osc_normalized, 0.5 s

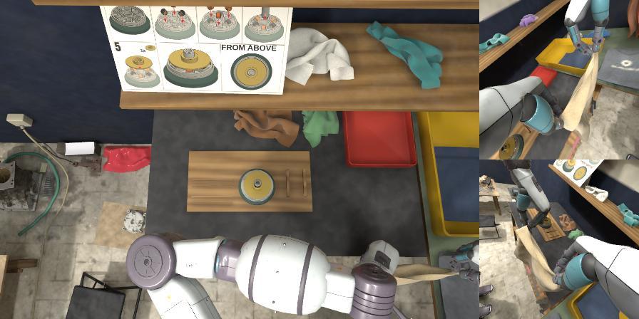R 514 -169 338, -22 -4 -98, 65 74 -17, 0, tips 25 55 153, 30 75 154, 6 62 154. L 473 49 298, -22 -5 -98, -90 40 18, 0, tips 18 -49 153, 31 -63 155, 6 -59 153. Base. Camera 458 383 1209, 25 5 -97, 19 -98 0

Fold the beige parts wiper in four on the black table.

[-0.034, -0.050, -0.208, -0.006, 0.053, 0.028, 1.00, 0.000, 0.000, 0.000, 0.000, 0.000, 0.000, 0.000, 0.000, 0.000, -0.037, -0.045, -0.307, -0.009, 0.053, -0.013, 1.00, 0.000, 0.000, 0.000, 0.000, 0.000, 0.000, 0.000, 0.000, 0.000, 0.000, 0.000, 0.000]
